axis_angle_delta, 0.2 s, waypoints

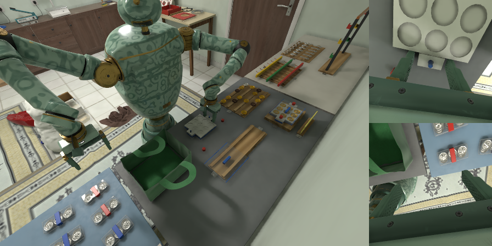R 310 -456 215, 0 0 -100, 0 -100 0, 110. L 363 143 18, 0 -1 -100, -100 -1 0, 58. Base. Camera 811 -423 741, -53 44 -73, 68 73 -6

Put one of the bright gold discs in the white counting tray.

right position: 0.0 0.0 0.0
left position: -0.1 0.4 1.6
